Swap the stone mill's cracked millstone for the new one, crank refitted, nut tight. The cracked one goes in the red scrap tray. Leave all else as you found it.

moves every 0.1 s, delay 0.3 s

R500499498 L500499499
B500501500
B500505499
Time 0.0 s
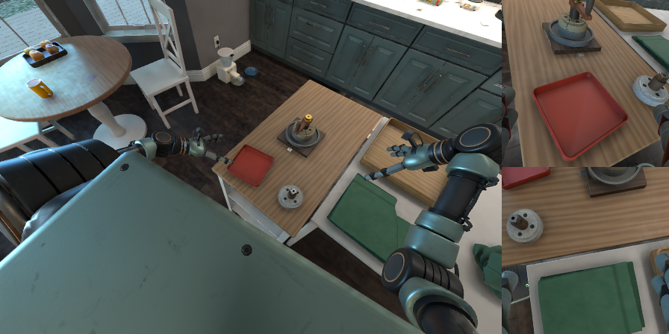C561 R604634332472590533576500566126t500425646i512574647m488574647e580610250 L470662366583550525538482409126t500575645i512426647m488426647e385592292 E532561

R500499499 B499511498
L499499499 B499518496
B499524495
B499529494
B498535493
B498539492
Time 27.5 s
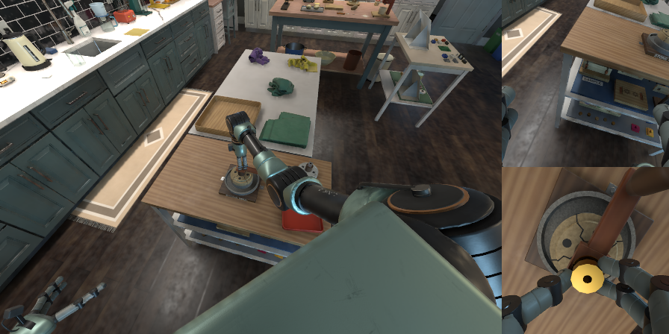C552 R486668391500600500527500404020t500481645i512520646m488517646e523606320 L371664271517550585598482491126t500575645i512426647m488426647e396594162 E470552

Rt500499500i500499500m500499500
Rt500498500i500501500m500501500
Rt500498500i500503500m500503500
Rt500498499i500504499m500504499
Rt500495500i500506500m500507500
Rt500495500i500504500m500506500
hold
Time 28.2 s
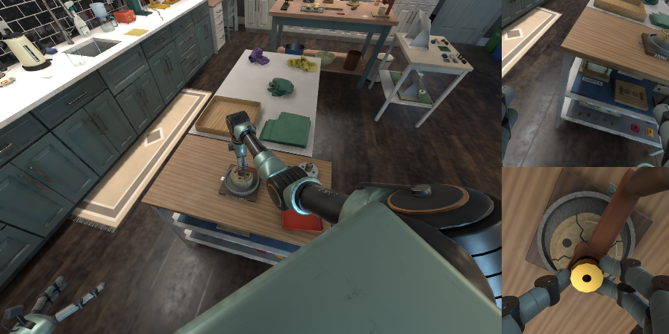C552 R486668391500600500527500404025t500478645i512522646m488520647e523606320 L371664271517550585598482491126t500575645i512426647m488426647e396594162 E470552

Rt500498500
hold
R501500499500512500500t500499500
R501501499500534500500
R502501499500552500500
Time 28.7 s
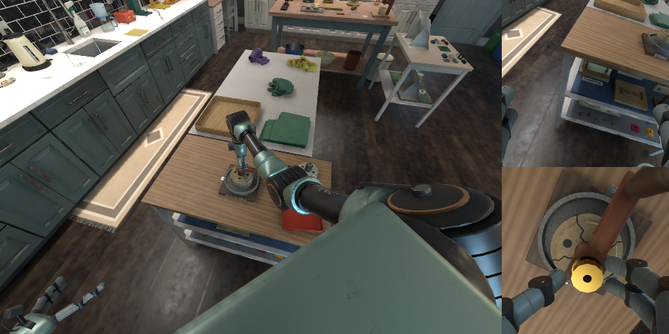C552 R486667391500600500527500404036t500473645i512526646m488527646e523606320 L371664271517550585598482491126t500575645i512426647m488426647e396595162 E470552

R502501498500558500500
R502500498500558500500
R502499499500558500500
R502499499500559501500
R502499499500558501500
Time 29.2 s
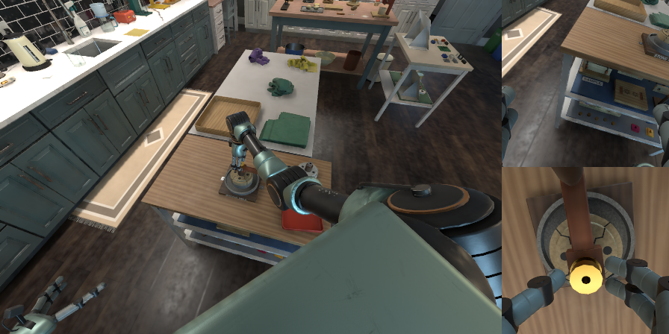C552 R486668391501600500456500410037t500472645i512526646m488527646e523606320 L371664272517550585598482491126t500575645i512426647m488426647e396594162 E470552

R501499499500559500500
R501498499500559500500
R501499499500559500500
R501500499500558500500
R501499499500558500500
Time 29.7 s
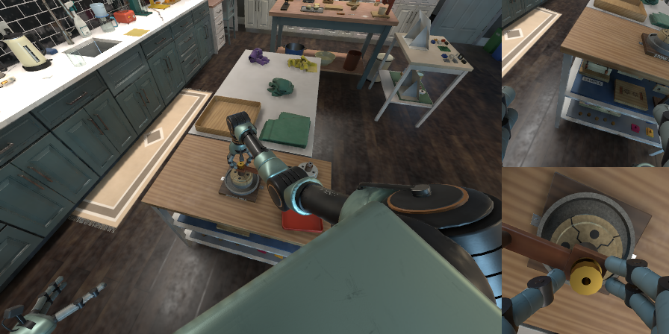C552 R486668391500600500400500494037t500472645i512526646m488527646e523607320 L371664272517550585598482491126t500575645i512426647m488426647e396594162 E470552

R501499499500559500500
R501499499500558500500
R501499499500558500500
R500498499500559500500
R500499499500559500500
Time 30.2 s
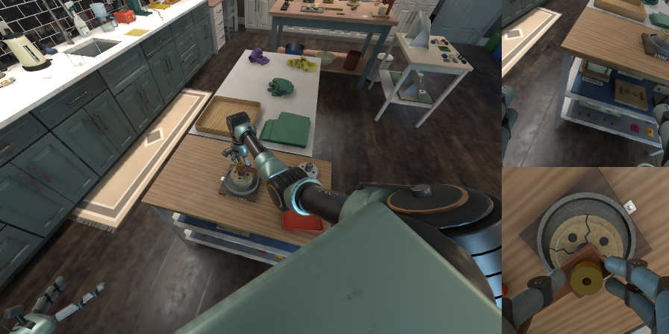C552 R486668390500600500453500588037t500472645i512526646m488527646e523607320 L371664272517550585598482491126t500575645i512426647m488426647e396594162 E470552

R501499500500559500500
R501499500501559500500
R501499500501559500500
R501500499500559500500
R501499500500559500500
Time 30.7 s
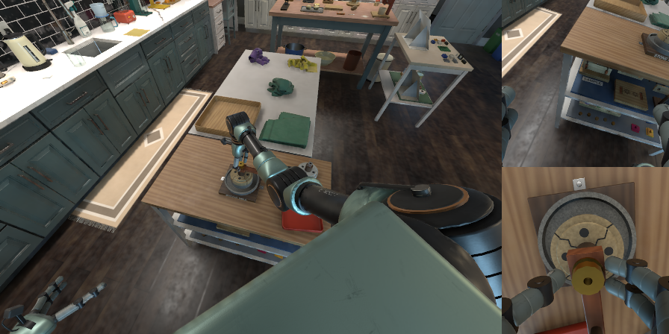C552 R486668390500600500544500590037t500472645i512526646m488527646e523607320 L371664272517550585598482491126t500575645i512426647m488426647e396594162 E470552

R501499500500559500500
R501499500500559500500
R501499500500559500500
R502499500500558500500
R502499500500559500500
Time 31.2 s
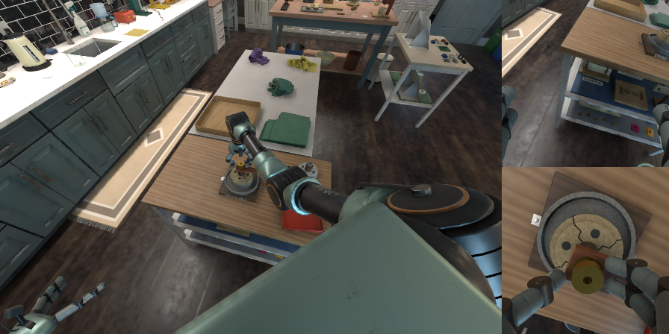C552 R486668390500600500600500506037t500472645i512526646m488527646e523607320 L371664272517550585598482491126t500575645i512426647m488426647e396594162 E470552

R502499499500545500500
R501499499500524500500
hold
hold
hold
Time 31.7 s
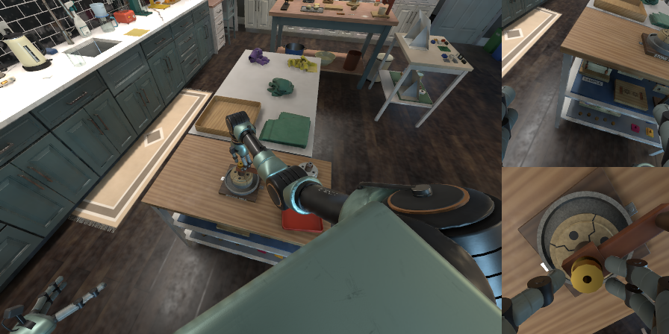C552 R486668391500600500565500424037t500472645i512526646m488527646e523606320 L371664272517550585598482491126t500575645i512426647m488426647e396594162 E470552

Rt500508500i500492500m500492500
Rt500511500i500489500m500488500
Rt500511500i500489500m500488500
Rt500501500i500499500m500499500
Rt500509496i500493497m500496497
Rt500515493i500489495m500491495
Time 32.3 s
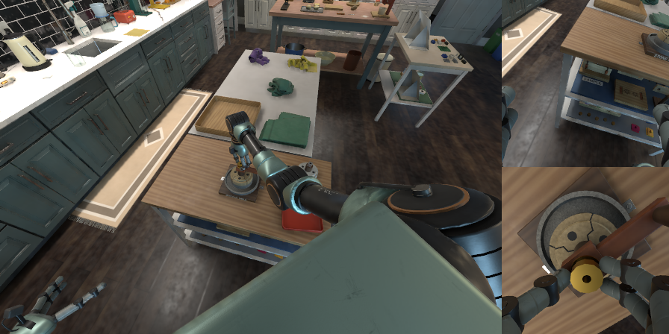C552 R486668391500600500564500423024t500479645i512520647m488519647e523606320 L371664272517550585598482491126t500575645i512426647m488426647e396594162 E470552

R502500500500488500500
R502499499500465500500t500516494i500487496m500489497
R502498499500448500500i500486496m500490497
R502498499500442501500t500516494m500489497
R502498500500441501500m500490497
R502498500501442501500t500515494
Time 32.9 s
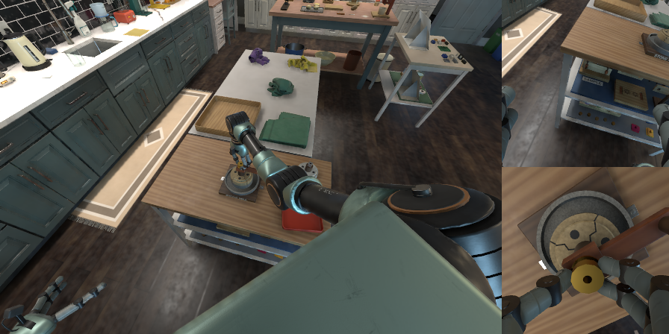C552 R486668391500600500584499446021t500481645i512520646m488517646e523606320 L371664272517550585598482491126t500575645i512426647m488426647e396594162 E470552

R501498500501441500500t500517493i500485495m500489496
R501498500500440500500t500519492i500484494m500487495
R501498500500442500500t500521491i500482493m500486495
R501498500500442501500t500522490i500481493m500485494
R501498500500441501500
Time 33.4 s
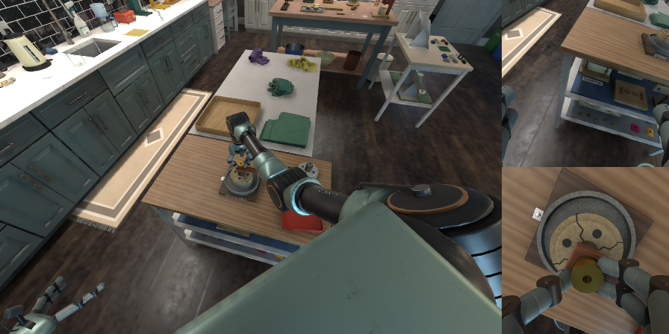C552 R486668390500600500593500537021t500481645i512520646m488517646e523607320 L371664272517550585598482491126t500575645i512426647m488426647e396594162 E470552

R501498500500442501500
R500497500500442500500
R500497500500442500500
R500497500500441500500
R500497499500441501500
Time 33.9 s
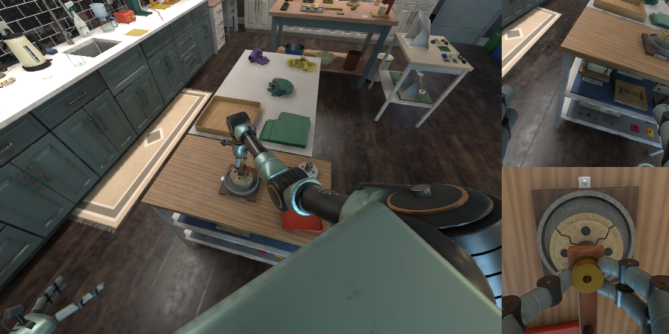C552 R486668390500600500514500599020t500481645i512519646m488517646e523607320 L371664272517550585598482491126t500575645i512426647m488426647e396595162 E470552

R500497499500442501500
R500497499500441500500
R500497499500441500500
R499497498500442500500
R500497498500442500500
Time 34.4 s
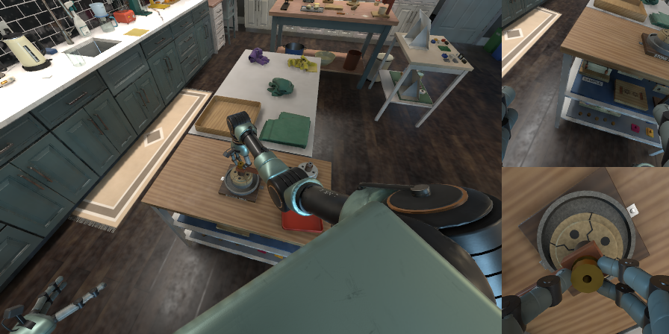C552 R487668390500600500415500553020t500481645i512519646m488517646e524607319 L371664271517550585598482491126t500575645i512426647m488426647e396594162 E470552

R500497498500441500500
R500497498500442500500
R500497498500440500500
R500497498500441500500
R501498499500442500500
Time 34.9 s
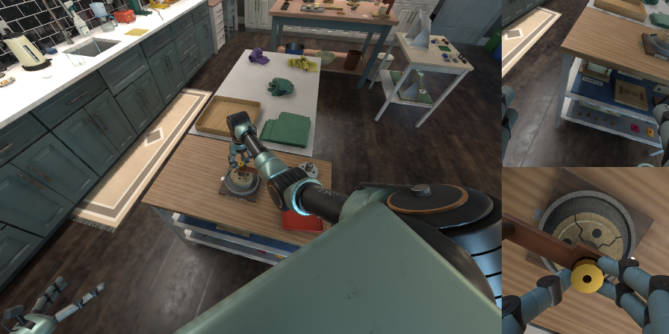C552 R487668391500600500407500464020t500481645i512519646m488517646e524607319 L371664271517550585598482491126t500575645i512426647m488426647e396594162 E470552

R501499499499441500500m500486495
R501499499500442500500
R501499499500454500500
R501499499500475500500
Rt500519492i500483493m500488496
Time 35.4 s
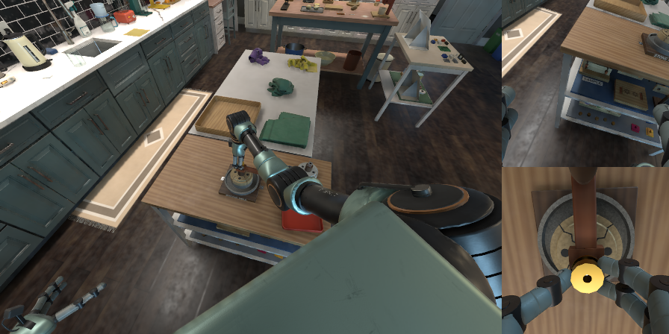C552 R486667391500600500495500400020t500481645i512519646m488517646e523606320 L371664271517550585598482491126t500575645i512426647m488426647e396594162 E470552

Rt500515495i500486495m500491498
Rt500515494
R501496499m500491497
R502490499
R504486496503501501500
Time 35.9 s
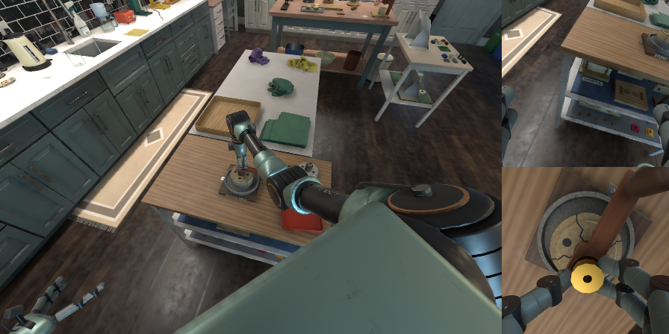C552 R486667391500600500527500404020t500481645i512520646m488517646e523606320 L371664271517550585598482491126t500575645i512426647m488426647e396594162 E470552

R509487490507501503500
R513493483511502505500t500517493i500485494m500490496
R517501477515503507500t500519492i500483494m500488496
R519507473517504509500t500521491i500481493m500486495
R522511470518504510500t500522490i500481492
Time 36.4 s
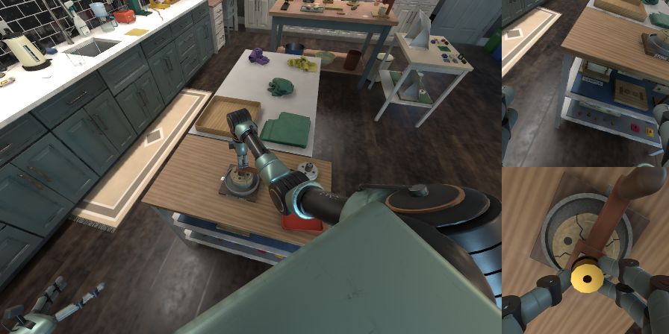C552 R487663389498600505526505404021t500481645i512519646m488517646e526611316 L371664271517550585598482491126t500575645i512426647m488426647e396594162 E470552

R524514467519505511500
R526519462520506511500
R529525460513508509500
R531532461502508505500
R529540470487508499500
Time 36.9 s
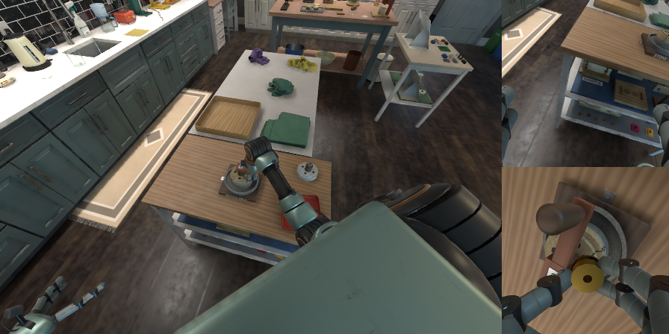C552 R496667376485593534516537408020t500481645i512520646m488517646e545627289 L371664272517550585598482491126t500575645i512426647m488426647e396595162 E470552

R527548477474508493500
R522546485470508490500
R517542487472506489500
R512534490479504491500
R506525493488502495500
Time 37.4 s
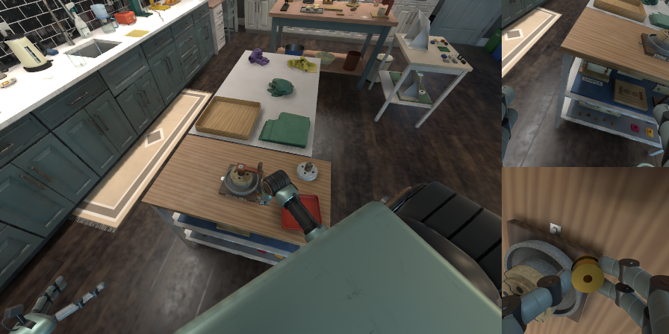C552 R512688359489596526501526404020t500481645i512520646m488517646e558629277 L370664272517550585598482491126t500575645i512426647m488426647e396595163 E470552

R503517496494501498500
R501511498
R501506500t500520491m500487495
R501502500t500515494i500485494m500491497
hold
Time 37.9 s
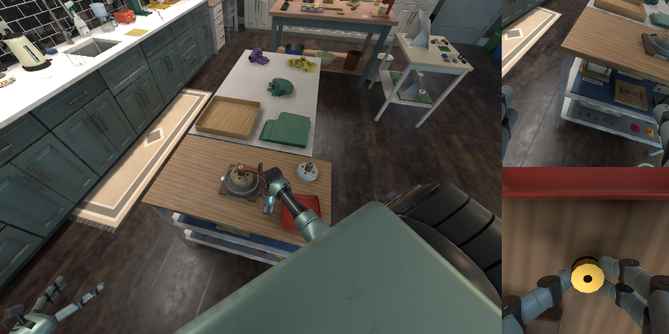C552 R516702354500600500497500400020t500481645i512520646m488517646e553628285 L371664272517550585598482491126t500575645i512426647m488426647e396595163 E470552

hold
Ri500485495
hold
Rt500509497i500491497m500494498
Rt500502500i500498500m500499500
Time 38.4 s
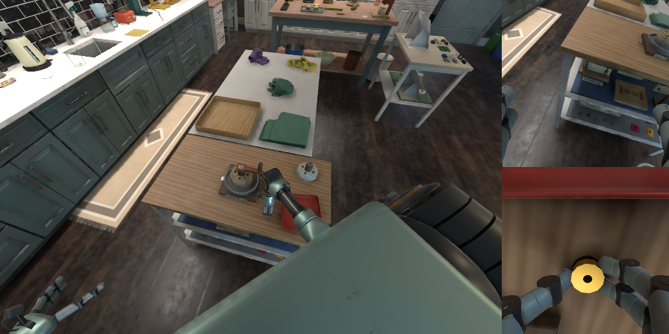C552 R516704354500600500497500400020t500481645i512520646m488517646e552628285 L370664272517550585598482491126t500575645i512426647m488426647e396595163 E470552

Rt500499500i500501500m500501500
Rt500498500i500503500m500503500
Rt500497500i500504500m500504500
Rt500494500i500506500m500508500
Rt500488500i500512500m500514500
Rt500489500i500510500
hold
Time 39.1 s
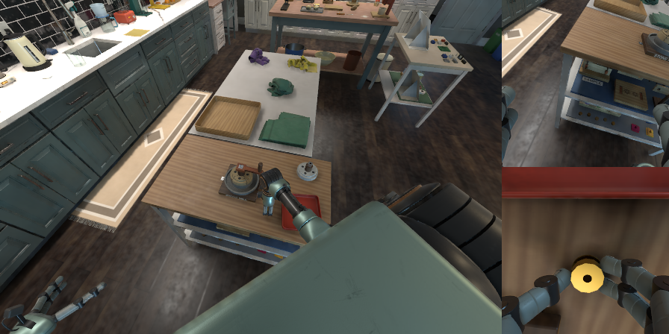C552 R516704354500600500497500400026t500478645i512523646m488520646e552628285 L371664272517550585598482491126t500575645i512426647m488426647e396595163 E470552

hold
hold
Rt500499500
R501496500
R501488500
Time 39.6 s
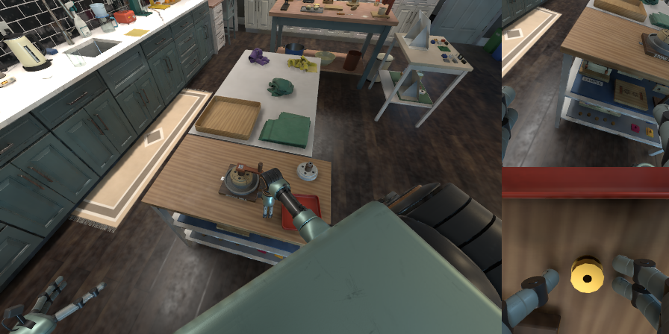C552 R516704354500600500497500400051t500466645i512534647m488534646e552628285 L370664272517550585598482491126t500575645i512426647m488426647e396595163 E470552

R500478500502506501500
R500469501505521503500
R498465503507536506500
R495464507507545509500
R492467509507548512500
R491470512505550513500
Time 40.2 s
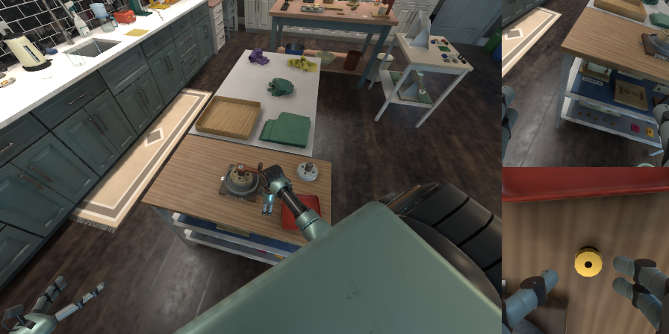C552 R516696354498600503484503401052t500465645i512534647m488534646e555628283 L371664272517550585598482491126t500575645i512426647m488426647e396595163 E470552

R490473514503551514500
R488475516500551515500
R487478516498550515500
R487479517496550515500
R486481518494550515500
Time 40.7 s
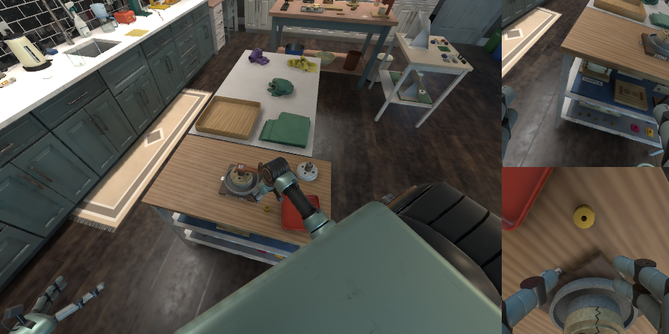C552 R511679360488597520415500448052t500465645i512534647m488534646e559628281 L370664272517550585598482491126t500575645i512426647m488426647e396595163 E470552

R485482520491551515500
R484484521489550514500
R484485522487550512500
R483487523485549510500
R481488525484549508500
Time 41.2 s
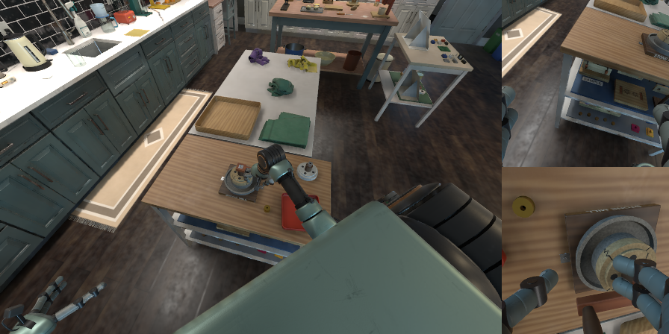C552 R503669370484596525409475535052t500465645i512534647m488534646e554627288 L370664272517550585598482491126t500575645i512426647m488426647e396595163 E470552

R480491525484548505500
R478494527485547503500
R480501525486541502500
R487510518490531501500
R493517510493521500500
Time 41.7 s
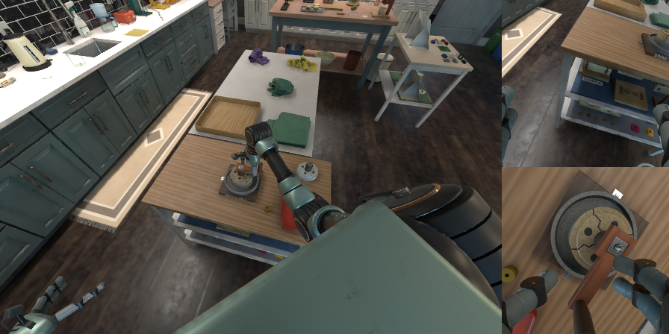C552 R494663382486598513475484595052t500465645i512534647m488534646e539621306 L371664272517550585598482491126t500575645i512426647m488426647e396595163 E470552

R499520503497509500500
R501518500
R502514499
R501509499
R501504499
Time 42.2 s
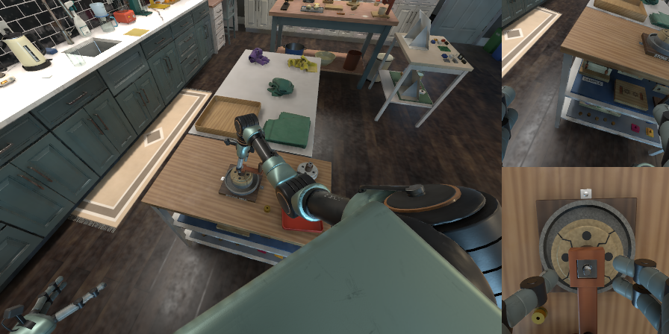C552 R487669390488599502524501597052t500465645i512534647m488534646e529611317 L371664271517550585598482491126t500575645i512426647m488426647e396594162 E470552

hold
hold
hold
Rt500507500i500493500m500494500
Rt500512500i500488500m500488500
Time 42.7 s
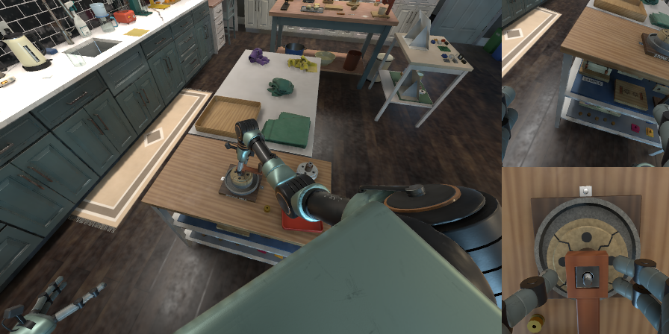C552 R487673390488599503524500597052t500465645i512534647m488534646e529611317 L371664272517550585598482491126t500575645i512426647m488426647e396594162 E470552

Rt500512500i500488500m500488500
Rt500511500i500488500m500488500
Rt500505499i500496499m500497499
Rt500518493i500487495m500488496
Rt500529485i500477490m500479491
Rt500531484i500474490m500475490
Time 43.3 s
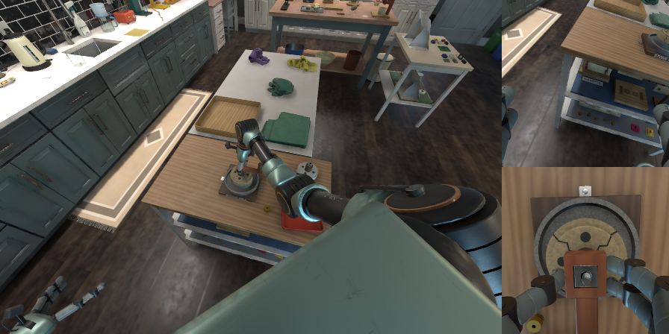C552 R487673390488599503524500597034t500474646i512526648m488525647e529611317 L371664271517550585598482491126t500575645i512426647m488426647e396594162 E470552

R501496500t500532484i500472489m500473490
R501489500m500473490
R501482500
R501479499
R505480499
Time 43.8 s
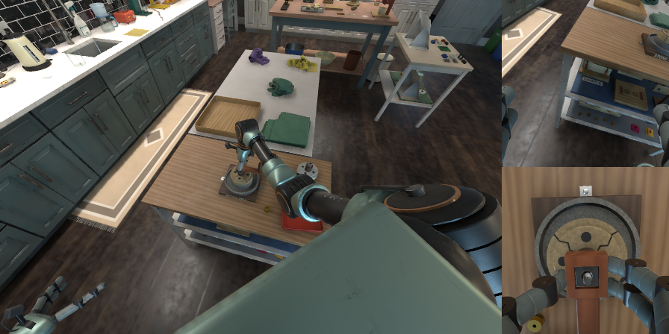C552 R487672390488599503524500597031t500477645i512525646m488525646e529611317 L371664272517550585598482491126t500575645i512426647m488426647e396594162 E470552

R514485499
R526496500
R539512500
R548527499
R551536499
